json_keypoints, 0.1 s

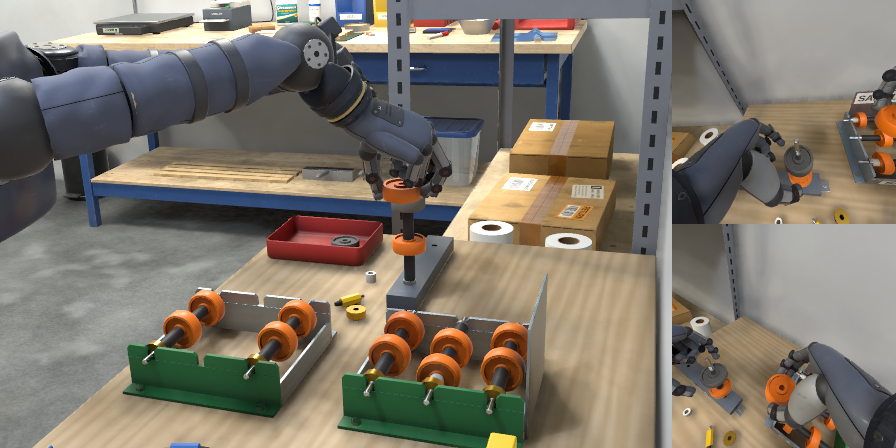R 690 -68 219, -2 41 -91, 100 6 0, 41, tips 15 15 124, 24 70 126, 7 72 125, -10 43 56, -22 42 51. L 674 88 162, 10 -44 -89, -97 -23 1, 42, tips 15 -8 124, 16 -86 125, 6 -44 74, -10 -41 64, -22 -39 59. Base. Camera 805 -1069 523, -19 92 -33, 98 18 -4
{"right": {"points": [692.8, -117.2, 328.1, 659.7, -70.1, 218.4, 720.6, -66.3, 218.6], "thumb": [14.9, 15.1, 124.3], "index": [24.0, 70.0, 125.5], "middle": [6.7, 72.1, 125.1], "ring": [-10.1, 43.2, 56.2], "little": [-22.0, 42.1, 51.0]}, "left": {"points": [662.0, 141.5, 269.2, 644.1, 81.2, 162.4, 704.3, 95.7, 162.1], "thumb": [15.2, -7.9, 124.1], "index": [15.5, -85.7, 125.3], "middle": [6.5, -43.8, 73.8], "ring": [-9.9, -40.7, 64.0], "little": [-21.8, -39.2, 59.4]}, "base": [0.0, 0.0, 0.000]}

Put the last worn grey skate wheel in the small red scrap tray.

{"right": {"points": [692.8, -116.9, 328.3, 667.3, -69.3, 218.7, 712.9, -66.5, 218.8], "thumb": [16.0, 24.4, 123.3], "index": [23.1, 63.9, 124.4], "middle": [6.6, 68.0, 124.0], "ring": [-10.2, 43.4, 56.0], "little": [-21.7, 42.2, 51.1]}, "left": {"points": [665.5, 125.4, 266.1, 647.9, 65.3, 159.3, 707.8, 79.7, 159.0], "thumb": [15.1, -8.0, 124.1], "index": [15.6, -86.2, 125.2], "middle": [6.5, -43.4, 73.4], "ring": [-9.9, -40.7, 65.3], "little": [-21.2, -39.0, 59.5]}, "base": [0.1, 0.0, 0.000]}
